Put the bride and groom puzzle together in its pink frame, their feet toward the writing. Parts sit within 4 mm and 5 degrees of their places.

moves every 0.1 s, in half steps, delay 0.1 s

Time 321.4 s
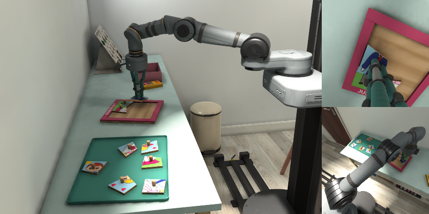C523 R469636623499600509581506442012e524558596

R491514498508502500500
R491518498510502499500
R491516498510502499500
R494516500
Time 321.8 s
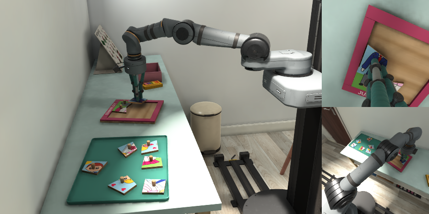C523 R467640623500599515580509441012e523561593

R498518501502500501508
R501516502
R500510500
R498508501
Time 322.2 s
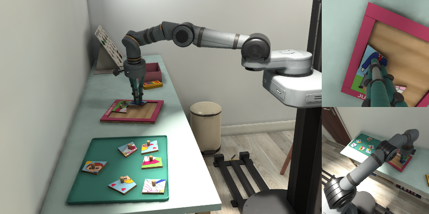C523 R467643623499599517580510441013e522563592

R496508501
R496508501
R496508501
R495506504
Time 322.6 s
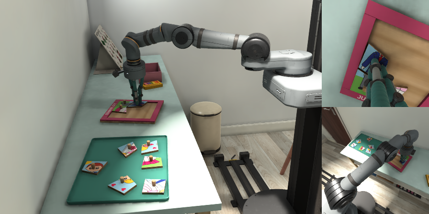C523 R466644623499599517580510441012e522565593

R495504504
R494502506
hold
R497502503
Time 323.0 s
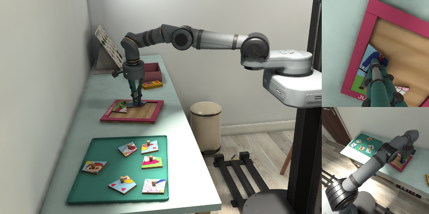C523 R465645624500599516580510441012e521566594

R499500502500500500500
hold
hold
R499502502
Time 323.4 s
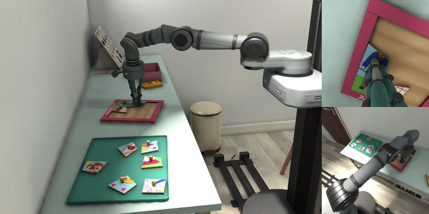C523 R465645624500599516580510441012e521567595

R497504505500498500500
R497506505500496500500
hold
R497506505
